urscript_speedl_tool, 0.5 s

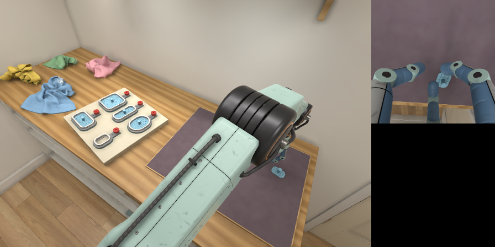R 341 628 427, -1 100 -1, 85 1 53, 28, tips 0 -22 147, 19 11 147, -19 11 146. Base. Camera 1551, 3 72 69, 100 -4 0

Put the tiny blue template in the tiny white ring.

speedl(in_tool([-0.103, 0.122, 0.064, 0.01, 0.00, 0.45]), a=5)
rq_move(204)
set_thumb([0.000, 0.000, 0.000])
set_index([0.000, 0.000, 0.000])
set_middle([0.000, 0.000, 0.000])
set_base([0.000, 0.000, 0.000])
